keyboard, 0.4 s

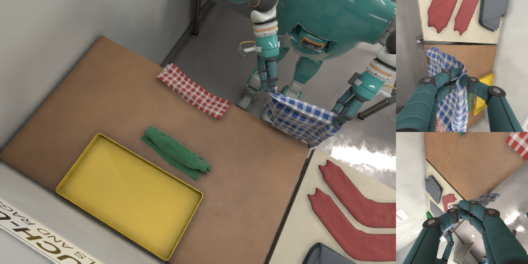R 251 627 356, 27 73 -63, -4 66 75, 0, tips 0 -4 146, 12 2 146, -12 4 147. L 432 626 253, -28 81 -51, -41 -58 -70, 0, tips 0 4 142, 12 -8 145, -12 -7 145. Base. Camera 1669, 6 95 32, 100 -7 0

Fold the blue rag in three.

R> a17 f35 s28 L> a16 f35 s29
